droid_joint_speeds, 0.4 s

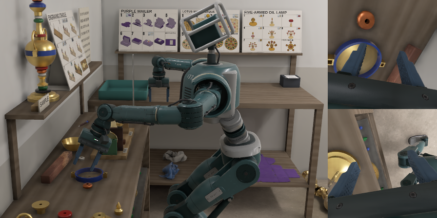R joints 106 99 -95 131 -85 100 122, 280 -400 860, -1 -1 -100, -100 -1 1, 84. L joints 97 79 -100 99 -106 66 -56, 505 472 825, 42 12 -90, 89 15 43, 54. Torso joints 251. Base. Camera 162 1934 1420, 4 -97 -25, -100 -4 1

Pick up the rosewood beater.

[0.00, 0.00, 0.00, 0.00, 0.00, 0.00, 0.00, 0.24, 0.00, 0.00, 0.00, 0.00, 0.00, -0.01, -0.01, 0.51, 0.000, 0.000, 0.000, -0.376]
